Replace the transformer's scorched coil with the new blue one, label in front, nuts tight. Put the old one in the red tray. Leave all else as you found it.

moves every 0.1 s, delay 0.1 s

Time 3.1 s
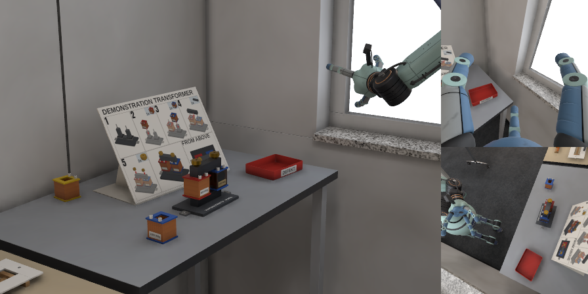C517 R597596748479507598591537517142t500418647i571541647m429541647e680541674

hold
B504501500
B513505500
B526511500
B538515500
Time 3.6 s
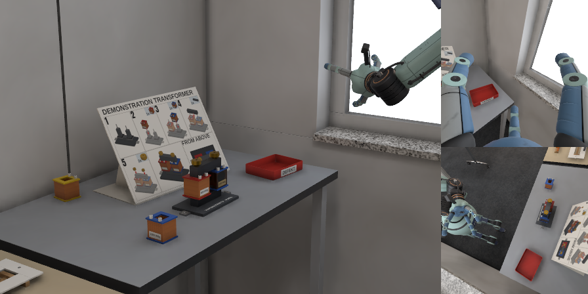C517 R594595748479507598591538517142t500418647i571541647m429541647e678541675

B548519500
B553521499
B556522499
B555521500
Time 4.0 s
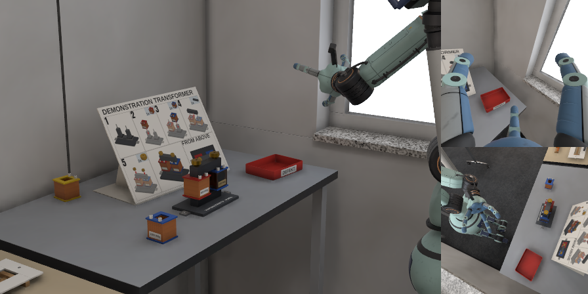C517 R571596751479507598591537517142t500418647i571541647m429541647e657541677

B551520500
B544517500
B535514500
B523509500
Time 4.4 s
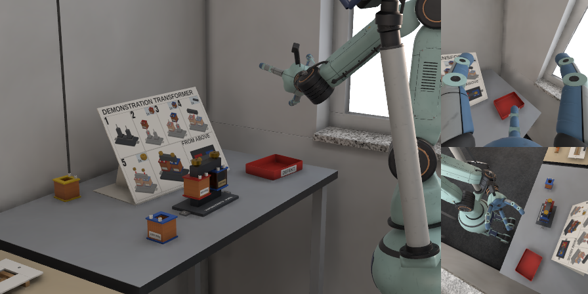C517 R548596754479507598591537516142t500418647i571541647m429541647e633541680

hold
hold
hold
hold
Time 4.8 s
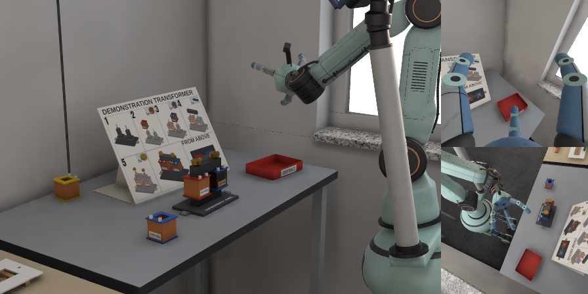C517 R544596755479507598591538516142t500418647i571541647m429541647e627541681

hold
hold
hold
hold
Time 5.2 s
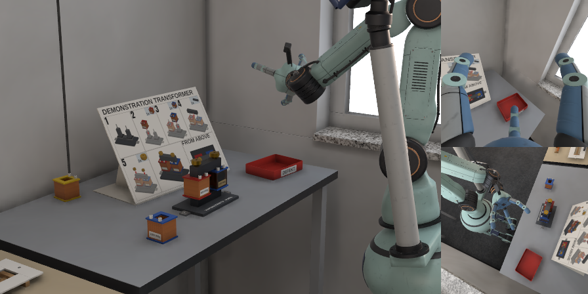C517 R544596755479507598591537516142t500418647i571541647m429541647e627541681

hold
R500502500
R500509500e499508501
R499517500e500517501
R499521500e500522502
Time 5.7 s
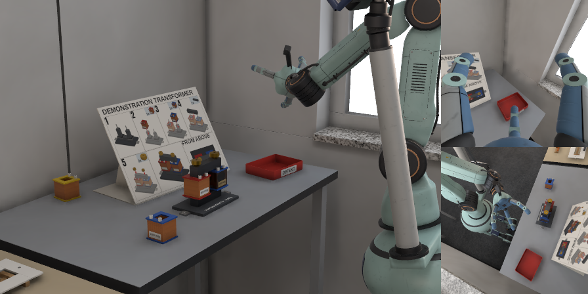C517 R544599755479507598591537516142t500418647i571541647m429541647e626542681

R500520500e502522502
R501515500e504519501
Re504510500
hold
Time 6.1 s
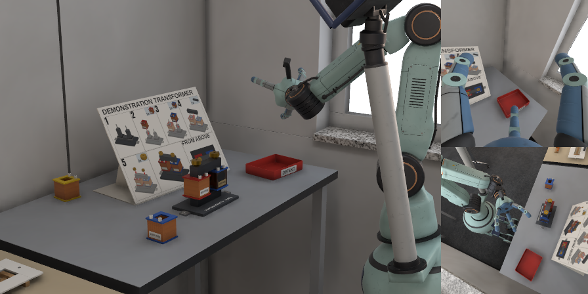C517 R544606755479507598591537516142t500418647i571541647m429541647e627551682

hold
hold
hold
R500500501498502504500t500505500i495497500m505497500
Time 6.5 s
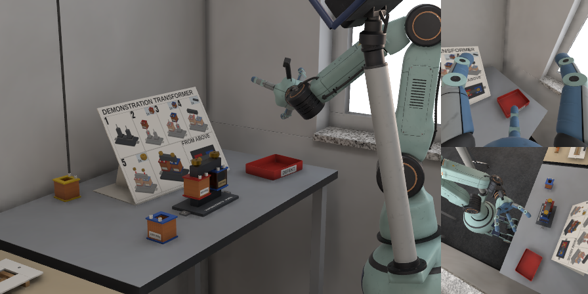C517 R544606755479507598591537516142t500418647i571541647m429541647e627552682

R501501503497504508500t500512500i490494500m510494500
R501501505496506511500t500511500i490494500m510494500
R501501505494507514500t500509499i491495499m509495499
R501501505493508516500t500506500i491495500m509495500
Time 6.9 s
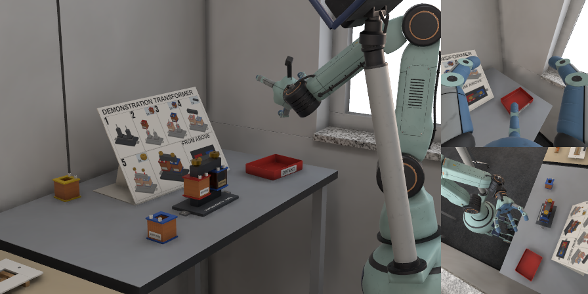C517 R544606756485510598586550508124t500430647i560535647m440535647e626552682

R501501505494509517500t500505500i490495500m510495500
R500501505494509517500t500506500i490494500m510494500
R500501504494509517500t500507500i490494500m510494500
R500501504495509517500t500508500i490494500m510494500
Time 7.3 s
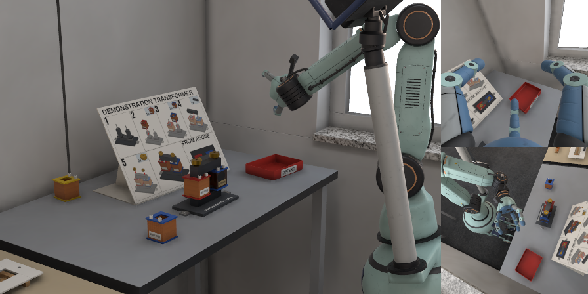C517 R545607759494518598571570491101t500437647i549528647m451528647e622551683

R500502503495510517500t500508500i490494500m510494500
R500502503495510517500t500508500i490494500m510494500
R499501502495510517500t500509500i490494500m510494500
R499501502495510517500t500509500i489494500m511494500
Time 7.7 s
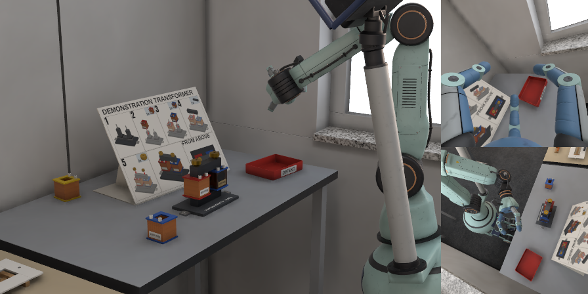C517 R545608760503526597548584476077t500447647i537521647m463521647e619551683

R499501501496510517500t500511500i495497500m505497500
R498501501496511517500t500512500i495497500m505497500
R497501500496511517500t500512500
R497501500496511517500t500505499i491495498m509495498
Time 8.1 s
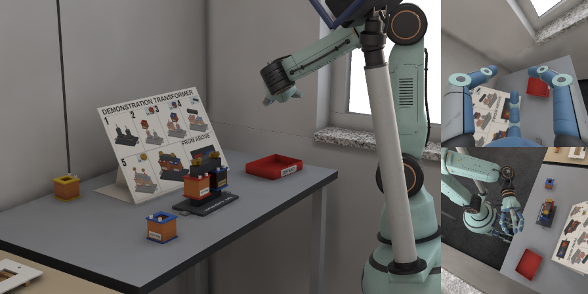C517 R545608760511534593520591464055t500461647i529517647m471517647e616551684

R498501500496512517500t500519494i474485488m526485488
R497501499496512516500t500503500i501501500m499501500
R496501498497513517500
R495501498497513517500t500493503
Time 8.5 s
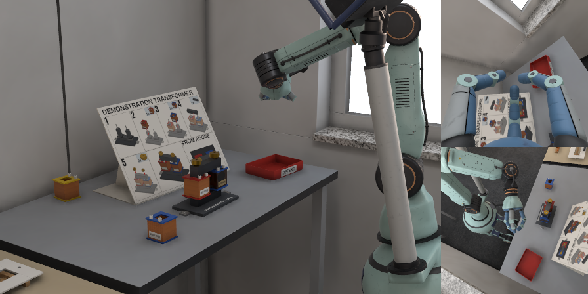C517 R543609760517544588489590458029t500473645i517510643m483510643e612551685

R495502498497513517500
R495502497497514517500
R494502496497514517500
R493502496497514516500
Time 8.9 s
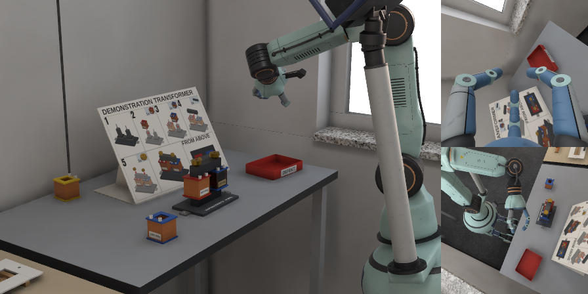C517 R541610758522553582458581459048t500468647i528516647m472516647e608552686

R493501496497515516500
R492501496497515517500
R491502495497516517500
R491502494497516516500
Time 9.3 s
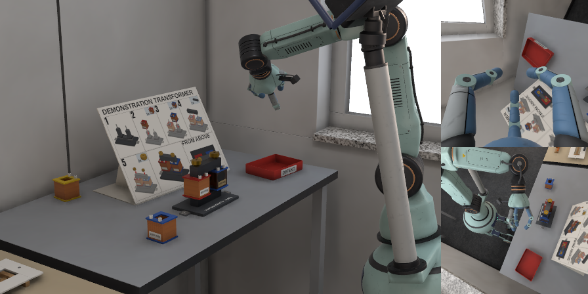C517 R538611756525563573431565468049t500468647i528516647m472516647e604552687

R489502494497517516500
R489502493497517516500
R488502493497518516500
R487503493496518516500
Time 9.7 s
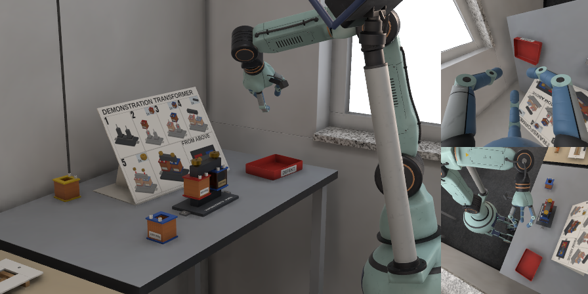C517 R534612753527573563411544487049t500468647i528516647m472516647e600553688

R486503492496519516500
R486503491496520515500
R485503491496520515500
R484503491496520515500
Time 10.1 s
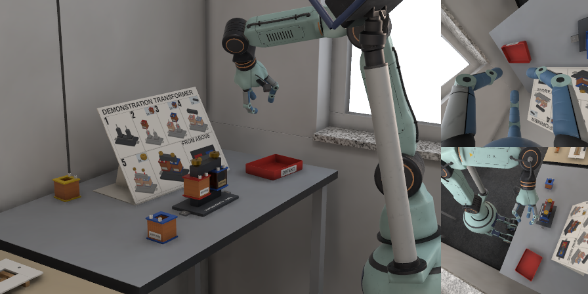C517 R527614748525583550403522513049t500468647i528516647m472516647e594554690

R483503491496521514500
R481504490495522514500
R480505489495522514500
R480505489494523514500
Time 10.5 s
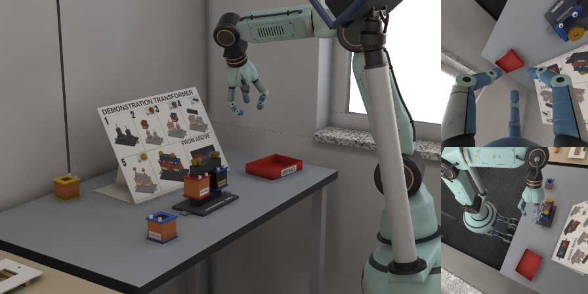C517 R519616743521591536410503543049t500468647i528516647m472516647e589556692

R479505489494523513500
R477505489493524512500
R477506488492524512500
R477508488492524512500
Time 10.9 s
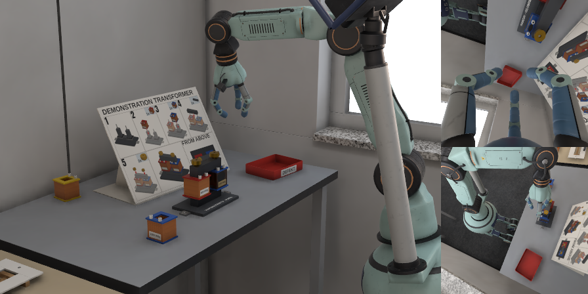C517 R508618737512598518435494576049t500468647i528516647m472516647e582559695

R476509488492525511500
R477512489491523509500
R478514490492521508500
R486516494495514506500
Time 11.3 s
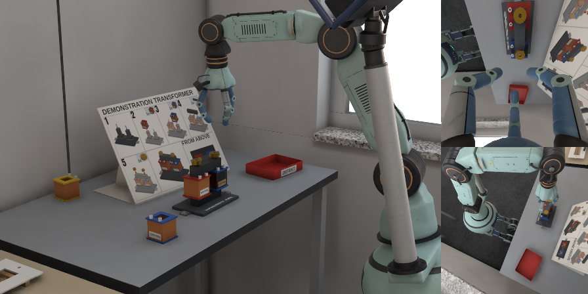C517 R499623732504600504463497593049t500468647i528516647m472516647e578561697

R494516497497506503500
R499512499
R499507500
R500504500
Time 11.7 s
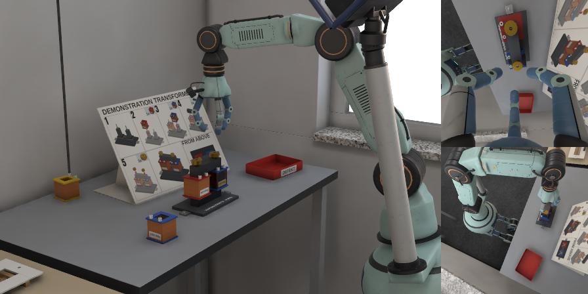C517 R496629730500600500472500596049t500468647i528516647m472516647e576562697

R500502500
hold
R500500500500501500500
hold
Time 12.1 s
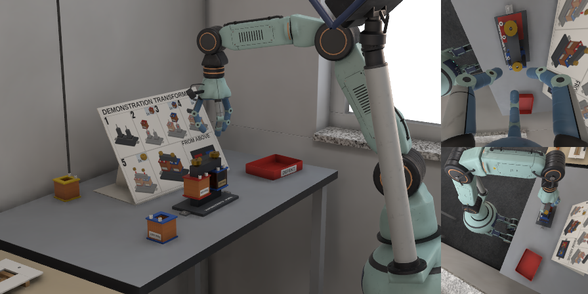C517 R496629730500600500472500596049t500468647i528516647m472516647e576562697

hold
R500508502
R499517504
R499523504
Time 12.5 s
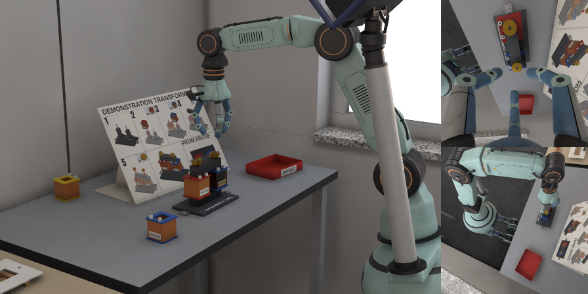C517 R496632731500600500472500596049t500468647i528516647m472516647e576562698

R499526504500500501500
R499526503
R500524501
R500519500
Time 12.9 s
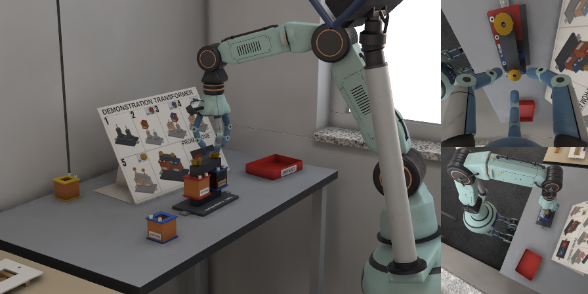C517 R496644732500600500473500596049t500468647i528516647m472516647e574564699

R500512500
R500505500
hold
R500500500
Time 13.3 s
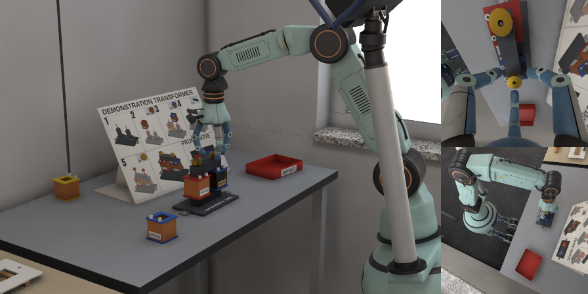C517 R496647732500600500473500596049t500468647i528516647m472516647e574564699

hold
Rt500506500i496497500m504497500
hold
R500500500500499500500t500506500i496497500m504497500
Rt500506500i496498500m504498500
Rt500505500i496498500m504498500
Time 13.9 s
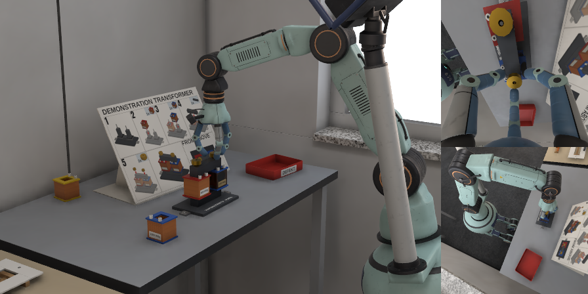C517 R496647732500600500472500596038t500474647i524513647m476514647e574564699

Rt500505500i496498500m504498500
R500500500500499500500t500505500i496498500m504498500
Rt500505500i496498500m504498500
R500500500500498500500t500501500i496498500m504498500
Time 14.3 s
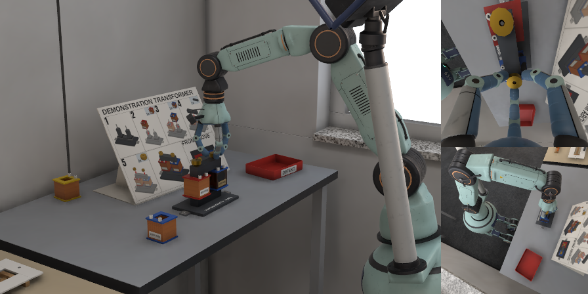C517 R496647732500600500471500596028t500480647i519511647m481511647e574564699

R500500500500493500500t500500499i496498500m504497500
R500500500500486500500i496497500m500500499
R500500500500476500500t500505498i496498498m505498498
R500500500500467500500t500513495i487492492m515493492
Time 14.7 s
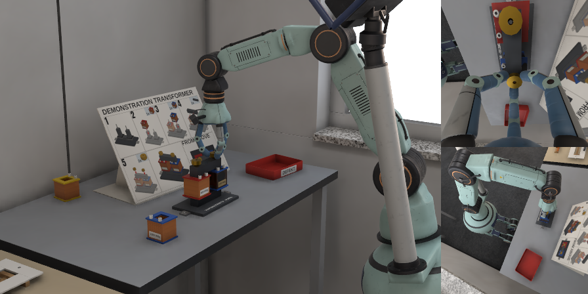C517 R496647732499600500456500590025t500480647i516510647m481510647e574564699

R500500500500457500500t500517493i482488489m520489489
R500500500500451500500t500516493i482487489m520489489
R500500500500448500500t500518491i481486487m522488487
R500499500500448500500t500519490i479484485m524486485
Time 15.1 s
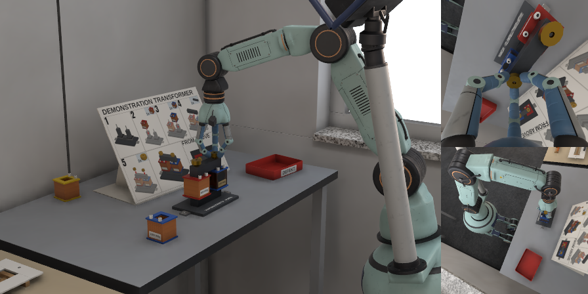C517 R496647732499600500410499543021t500482646i514511646m483509646e574564699

R500499500500449500500t500520489i478484484m525486484
R500500500500448500500
R500500500500448500500
R499499500500448500500
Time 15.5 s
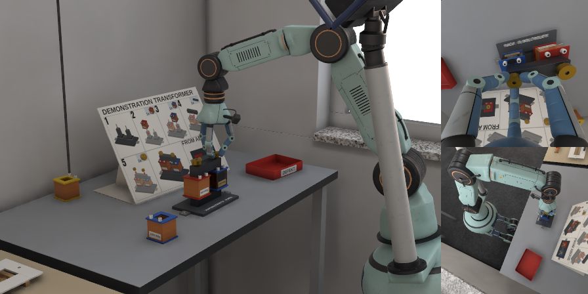C517 R496647732499600500406499466020t500482646i514510646m484509646e574564699

R499499500500448500500
R499499500500448500500
R500499500500448500500
R500499500500447500500
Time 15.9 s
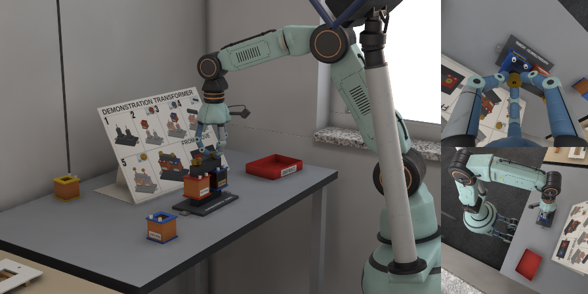C517 R496647732500600500457500410020t500482646i514510646m484509646e574564699

R499499500500447500500t500521489i479483485m524486485
R499499500500447500500
R499499500500448501500
R500499499500450501500
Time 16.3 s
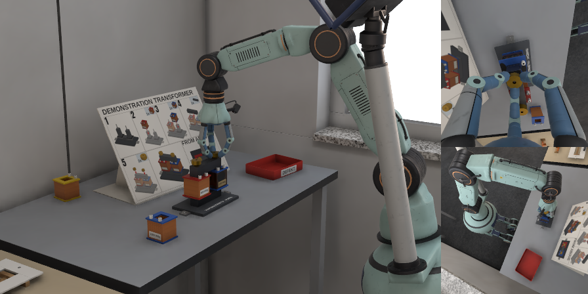C517 R496647733500600500534500406020t500482646i515510646m484510646e573564699

R500499499500456500500
R499500500500467500500
R499500500500481500500m522485485
hold
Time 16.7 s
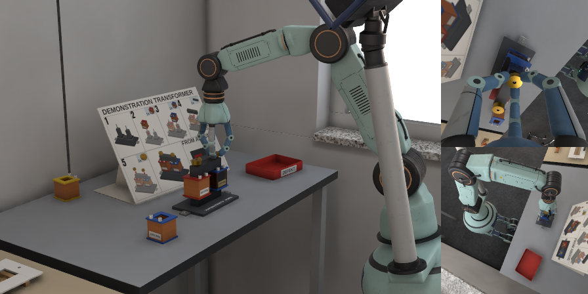C517 R496647733500600500581500441020t500482646i515510646m485510646e574564699

hold
R500499500500503500500t500516492i483487489m517488489
R500499500500507500500t500506498i494495497m506496497
R499500500500517500500t500499500i501501500m499500500
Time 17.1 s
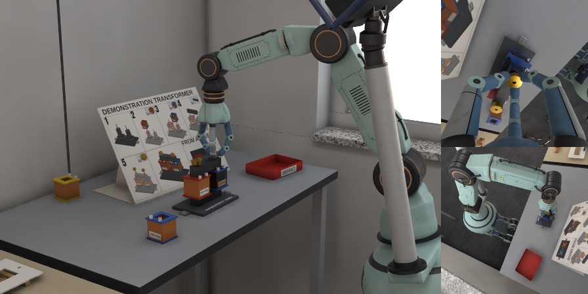C517 R496647732500600500581500441021t500482646i515510646m484510646e574564699

R500500500500529500500t500497500i502502500m498501500
R500500500500543500500t500495500i503503500m496502500
R500500500500554500500t500493500i505503500m494502500
R500500500500558500500i505502500m495502500
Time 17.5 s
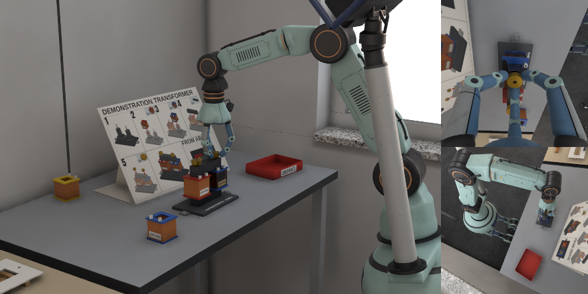C517 R496647733499600500531500405031t500476647i520513647m480512646e574564699

R500500500500559500500t500497500m497501500
R500500500500558500500
R500500500500558500500
R500500500500559500500
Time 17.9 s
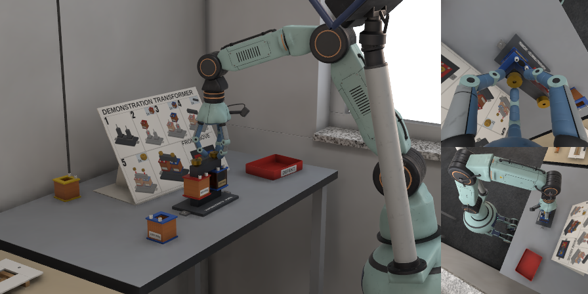C517 R496647733499600500455500411037t500473647i523514647m477513646e574564699

R500500500500559500500
R500501500500559500500
R500501500499558500500
R500500500499558500500
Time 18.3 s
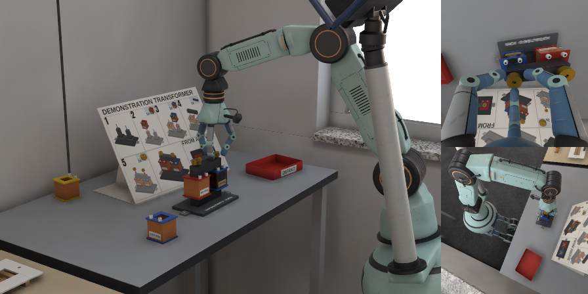C517 R496647732500600500402500479037t500473647i523514647m477513646e574564699

R500500500500558500500
R500500500500559500500
R500500500500559500500
R500500500500558500500
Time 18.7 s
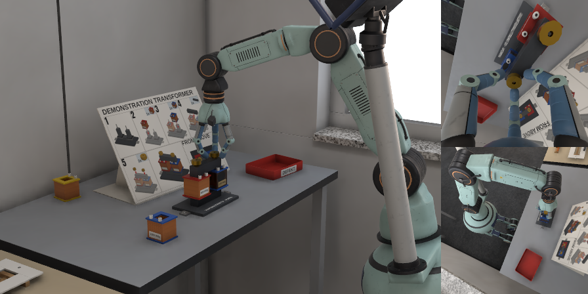C517 R496647732499600500422500563037t500473647i523514647m477513646e574564699

R500500500500558500500
R501500500500559500500
R501500500500558500500
R500500500500559500500
